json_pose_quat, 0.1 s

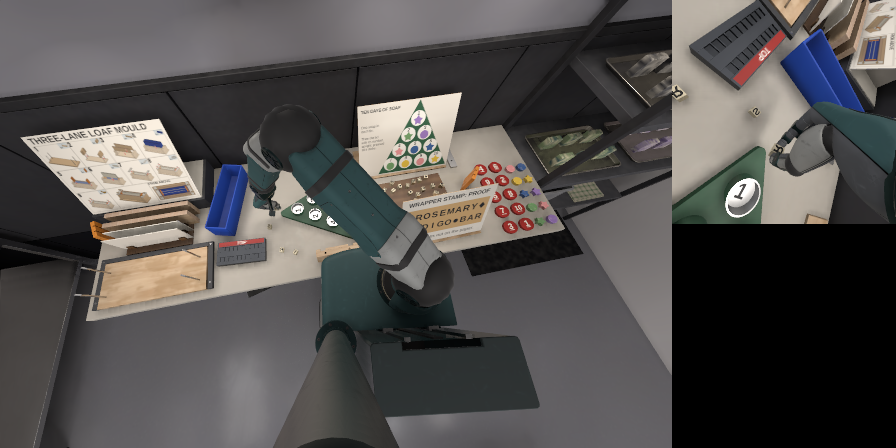R 404 393 85, 14 -41 -90, 12 91 -40, 2, tips 15 35 124, 16 59 125, 7 45 62. Base. Head -3 68. Camera -3 171 893, 37 -2 -93, -5 -100 0
{"arm": {"position": [0.404, 0.393, 0.085], "rotation": [0.083, 0.043, 0.974, -0.207], "gripper": 0.002, "thumb": [0.015, 0.035, 0.124], "index": [0.016, 0.059, 0.125], "middle": [0.007, 0.045, 0.062]}, "base": [0.000, 0.000, 0.000], "head": [-0.046, 1.187]}

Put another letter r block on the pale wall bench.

{"arm": {"position": [0.400, 0.441, 0.071], "rotation": [0.076, 0.104, 0.979, -0.160], "gripper": 0.000, "thumb": [0.016, 0.044, 0.121], "index": [0.018, 0.050, 0.122]}}
